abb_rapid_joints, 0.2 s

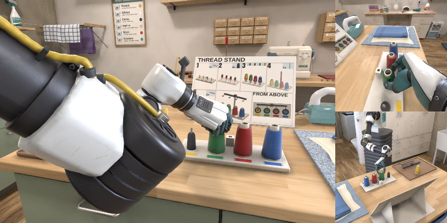R joints 8 43 79 -8 -84 138, 400 -676 91, 47 -39 -79, -64 -77 1, 22, tips 15 20 124, 14 69 125, 7 45 62, -10 43 56, -22 42 51. Torso joints 436. Base. Camera -147 -407 317, 94 -22 -28, -23 -97 -2
MoveAbsJ [8.1,43.3,78.7,-8.4,-84.3,137.6], vmax, fine, tool0;
g_MoveTo 22.1;
Set_thumb [14.8,19.9,124.4];
Set_index [14.5,68.8,125.4];
Set_middle [6.9,45.2,62.3];
Set_ring [-10.1,42.8,56.0];
Set_little [-21.8,41.8,50.8];
Set_torso [435.5];
Set_base [0.0,0.0,0.0];

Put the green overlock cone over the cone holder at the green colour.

MoveAbsJ [8.0,43.3,78.8,-8.4,-84.4,137.6], vmax, fine, tool0;
g_MoveTo 7.1;
Set_thumb [15.9,31.7,122.4];
Set_index [16.0,58.1,122.9];
Set_middle [6.9,44.4,62.9];
Set_ring [-10.6,42.3,56.5];
Set_little [-21.4,41.8,50.8];
